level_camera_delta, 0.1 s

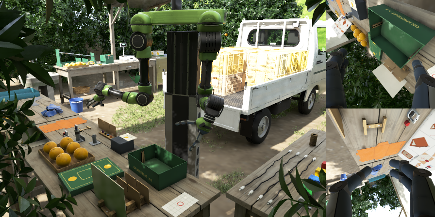R -570 564 1860, -70 66 27, -56 -27 -79, 36, tips 0 -27 145, 12 26 147, -12 26 147. L 112 537 1207, -81 57 14, 42 73 -53, 126, tips 0 75 145, 12 -74 147, -12 -74 147. Base. Camera 1590, 0 30 95, 100 1 0

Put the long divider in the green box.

R570564472491507472501t500500501i500500500m500500500 L500500500 B500500500
